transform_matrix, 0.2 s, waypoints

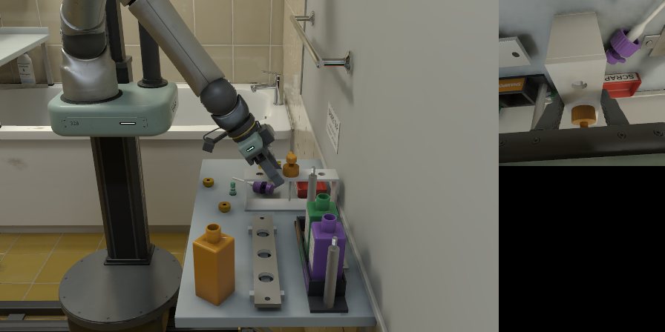R 362 495 84, 0 57 -82, -100 0 0, 50. Camera 1324 417 572, -90 1 -44, 1 100 0
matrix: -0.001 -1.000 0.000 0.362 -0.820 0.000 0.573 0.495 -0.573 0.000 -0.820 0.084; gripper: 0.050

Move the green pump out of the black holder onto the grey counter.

matrix: 0.008 -1.000 -0.003 0.360 -0.820 -0.009 0.572 0.495 -0.572 -0.002 -0.820 0.084; gripper: 0.068
